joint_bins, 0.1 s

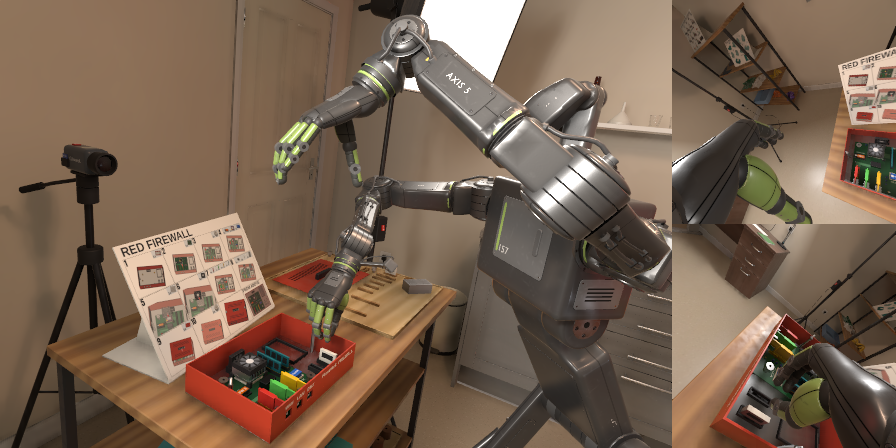R joints 82 46 -102 110 54 -36 34, 481 -83 98, 8 8 -99, 68 72 11, 14, tips 15 32 124, 24 61 126, 6 61 125, -10 40 66, -21 39 59. L joints 111 23 -69 72 71 -98 45, 578 120 479, 0 0 -100, -100 0 0, 96, tips 15 12 123, 21 -106 124, 4 -106 125, -13 -107 122, -28 -104 102. Torso joints 442. Base. Camera 708 723 568, -25 -93 -25, -97 23 11

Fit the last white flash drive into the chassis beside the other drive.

129 129 128 128 130 128 127 44 128 126 128 128 130 128 128 130 128 128 128 128 128 128 128 128 128 128 128 128 128 128 255 128 128 128 128 128 128 128 128 128 128 128 128 128 128 128 128 128 128 128
